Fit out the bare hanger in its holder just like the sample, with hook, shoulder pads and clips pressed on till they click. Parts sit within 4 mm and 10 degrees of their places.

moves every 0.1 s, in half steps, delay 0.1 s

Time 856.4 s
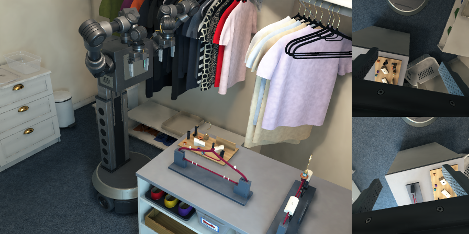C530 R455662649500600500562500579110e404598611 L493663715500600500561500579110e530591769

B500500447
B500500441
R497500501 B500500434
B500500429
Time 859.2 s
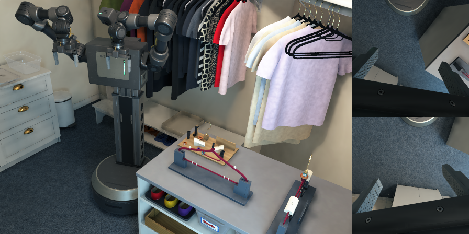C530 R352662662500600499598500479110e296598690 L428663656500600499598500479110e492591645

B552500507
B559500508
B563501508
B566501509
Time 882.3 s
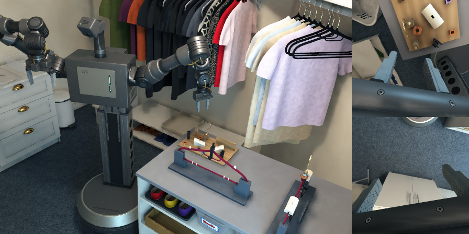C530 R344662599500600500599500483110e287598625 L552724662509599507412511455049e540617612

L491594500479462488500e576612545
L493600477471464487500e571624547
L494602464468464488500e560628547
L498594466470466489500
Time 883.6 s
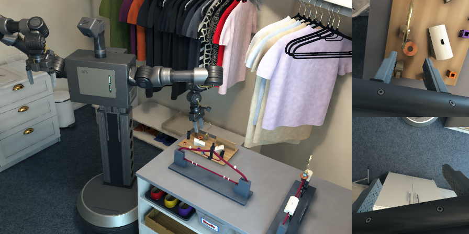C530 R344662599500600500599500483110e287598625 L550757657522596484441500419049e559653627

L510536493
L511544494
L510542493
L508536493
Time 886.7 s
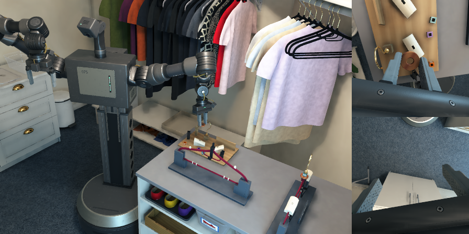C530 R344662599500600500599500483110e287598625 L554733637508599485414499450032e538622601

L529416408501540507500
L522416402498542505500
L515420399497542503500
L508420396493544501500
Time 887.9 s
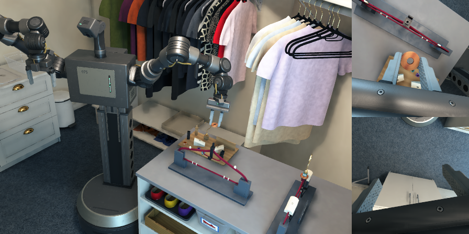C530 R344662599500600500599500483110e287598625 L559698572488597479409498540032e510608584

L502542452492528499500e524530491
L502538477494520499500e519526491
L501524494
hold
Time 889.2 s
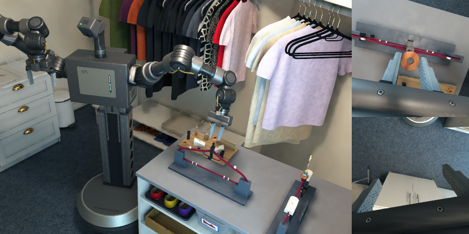C530 R344662599500600500599500483110e287598625 L559708561484596477418500557032e514615581

L496510494
L495510496
L495510496
L497510497
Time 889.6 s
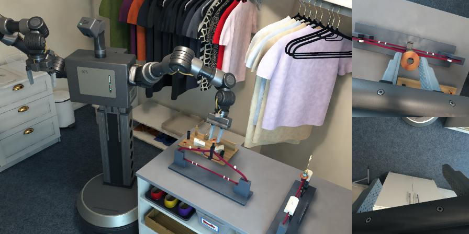C530 R344662599500600500599500483110e287598625 L558710560484596477418500557032e513616580

L499510497
L500512500
L500512500
L499512502
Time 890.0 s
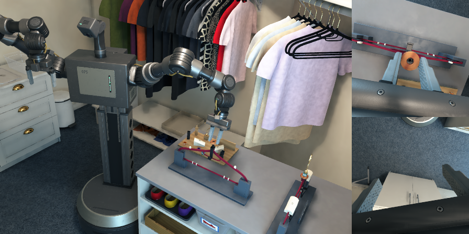C530 R344662599500600500599500483110e287598625 L558712560484596477418500557032e514617579

L500512500
L500512500
L500512500
L499512502
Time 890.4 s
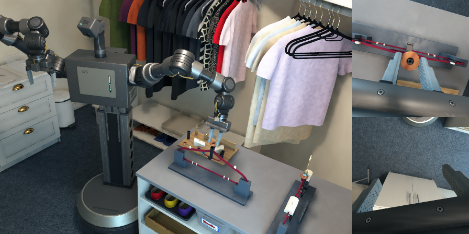C530 R344662599500600500599500483110e287598625 L558715560484596477418500557032e514619579

L499512502
L500512500
L500512500
L500510500
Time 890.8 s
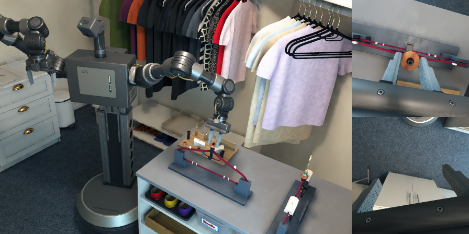C530 R344662599500600500599500483110e287598625 L558717560484596477418500557032e515620578

L500506500
hold
hold
hold
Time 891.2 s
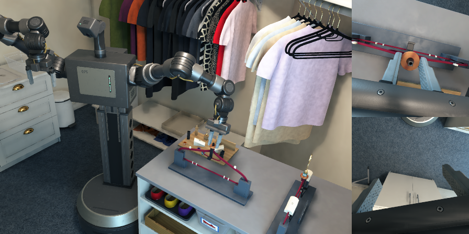C530 R344662599500600500599500483110e287598625 L558718560484596477418500557032e515621578

L500502500
L500500500500500500516
hold
hold
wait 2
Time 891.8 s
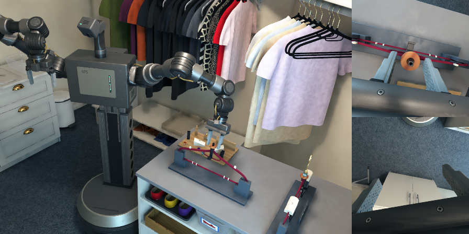C530 R344662599500600500599500483110e287598625 L558718560484596477418500557048e515621578

hold
L500482500
L499464502501502498500
L501452513502506496500
L499454530505508494500
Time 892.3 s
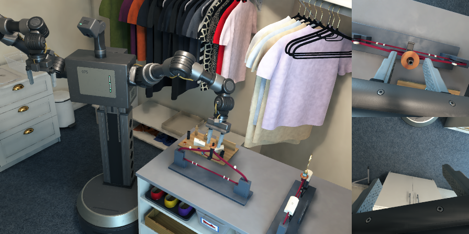C530 R344662599500600500599500483110e287598625 L558714560485596477418500558048e513617579

L501466551505510494500
L500484568508512493479
L501514581508512493500e495502496
L499540590508512493500
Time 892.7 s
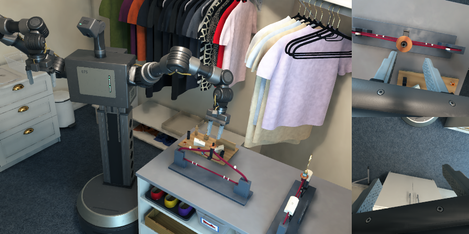C530 R344662599500600500599500483110e287598625 L558708571488598482423502563036e510615578

L498568596508512493500
L497588595510510493500
L496600592510510493500
L495604588510510493500
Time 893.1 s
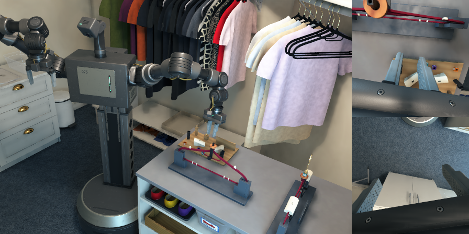C530 R344662599500600500599500483110e287598625 L557722589492599488428502569027e515626575

L494608585508512493500
L492606582508512493500
L490600575510514493500
L493588560510512492500e530570502
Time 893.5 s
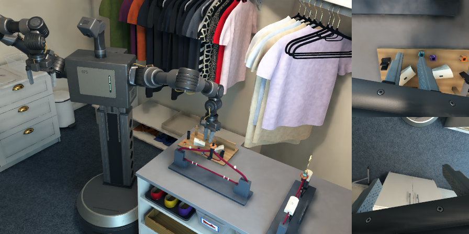C530 R344662599500600500599500483110e287598625 L556744606496600494434502575027e524643574

L494568543510510493500e519550502
L495548531507508494500
L497524516503506497500
hold
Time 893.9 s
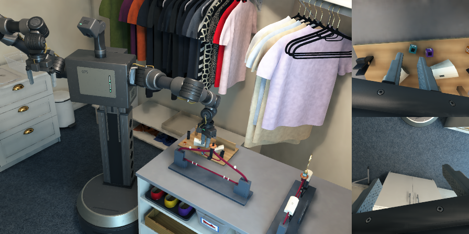C530 R344662599500600500599500483110e287598625 L555757614500600500439500580027e528651575

hold
hold
hold
L498510499
L497522501
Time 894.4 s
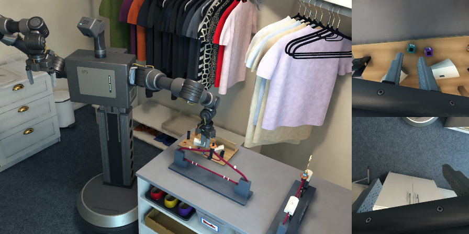C530 R344662599500600500599500483110e287598625 L555758614500600500440500580027e528651575

L497538501
L498546499
L498544499
L500536500
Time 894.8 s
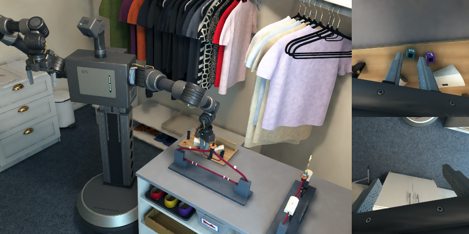C530 R344662599500600500599500483110e287598625 L555766614500600500440500580027e529657575

L497528501
L497524501
L500514500
hold
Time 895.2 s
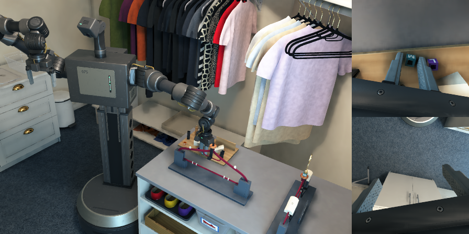C530 R344662599500600500599500483110e287598625 L555771615500600500440500580027e530660576

hold
L498498499500500500473
hold
hold
hold
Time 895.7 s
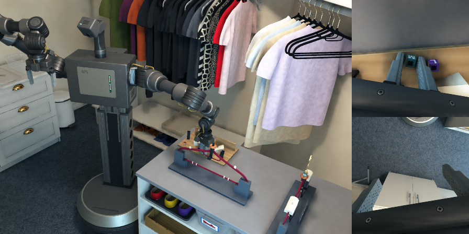C530 R344662599500600500599500483110e287598625 L554771614500600500440500580016e530660576

hold
hold
L500484500
L501464498
L500436489500498500500
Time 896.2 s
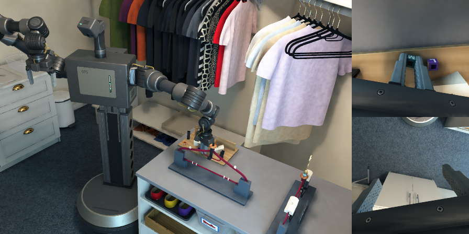C530 R344662599500600500599500483110e287598625 L555768614500600500440500580015e529658575

L502416477500496500500
L503396460502494501500
L502388446502494501500
L505384436500494500500e436408482
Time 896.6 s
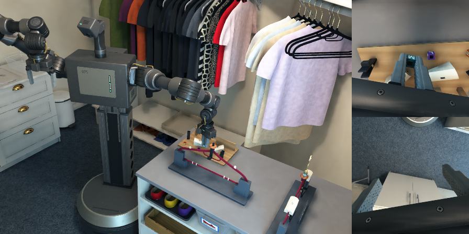C530 R344662599500600500599500483110e287598625 L555749607500600500437500578015e520644571

L504386434500494500500
L505388430500494500500
L506390428500494500500
L509390423500494500500
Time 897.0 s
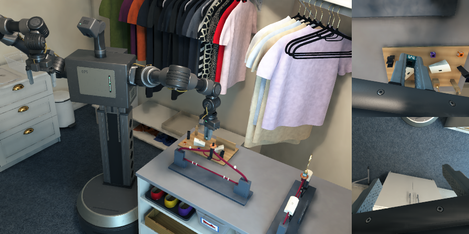C530 R344662599500600500599500483110e287598625 L556726594500600500434500575015e507628569

L507396422500492500500
L506406424500490500500
L506418424500490500500e470446522
L507440426500488500500
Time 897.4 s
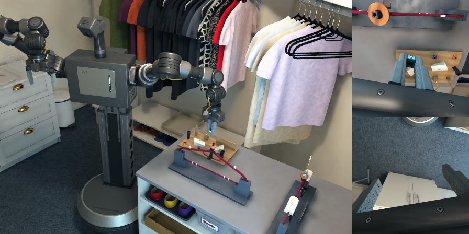C530 R344662599500600500599500483110e287598625 L557707578500600501429500571015e498616572

L509462427500484500500
L507490431500482500500
L507508435500482500500
L504524451498484499500
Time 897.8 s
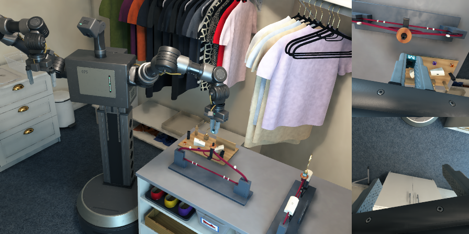C530 R344662599500600500599500483110e287598625 L558703564500600501422499562015e498614573

L503528473498488499500
L500520489498492499500
hold
hold
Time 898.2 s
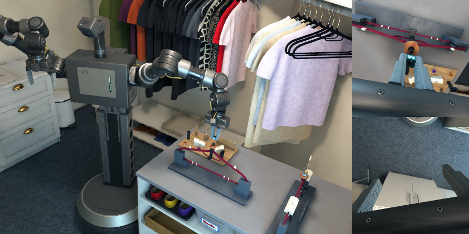C530 R344662599500600500599500483110e287598625 L559707561500600500418500557015e500616572

hold
L500500500
L500502500
L498508499
L498510499
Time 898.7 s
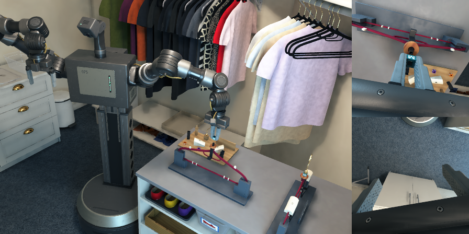C530 R344662599500600500599500483110e287598625 L559707561500600500418500557015e499617572

L498512499
L498512499
L498512499
L498512499
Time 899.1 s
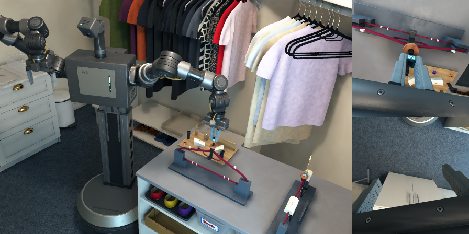C530 R344662599500600500599500483110e287598625 L558710560500600500418500557015e499618571

L498512499
L498512499
L500512500
L500512500
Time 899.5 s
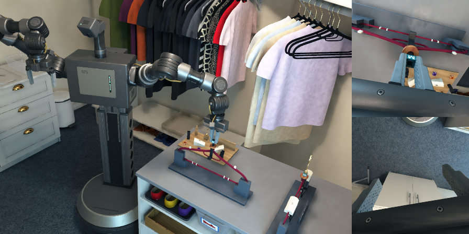C530 R344662599500600500599500483110e287598625 L558712560500600500418500557015e500620570

L500512500
L500512500
L500512500
L499512502
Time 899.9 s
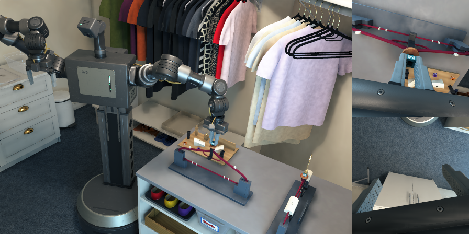C530 R344662599500600500599500483110e287598625 L558715560500600500418500557015e500621569

L499512502
L500510500
L500506500
hold
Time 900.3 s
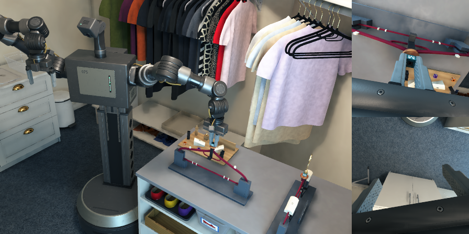C530 R344662599500600500599500483110e287598625 L558716560500600500418500557015e500622568

hold
L500504500
L500500500502500501512
hold
hold
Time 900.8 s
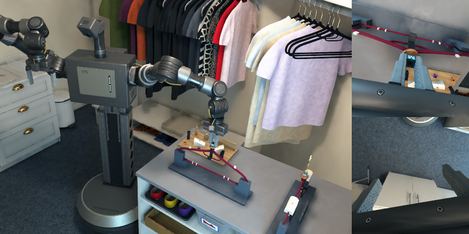C530 R344662599500600500599500483110e287598625 L558716560500600501418500557022e500622568

hold
hold
hold
L500484500
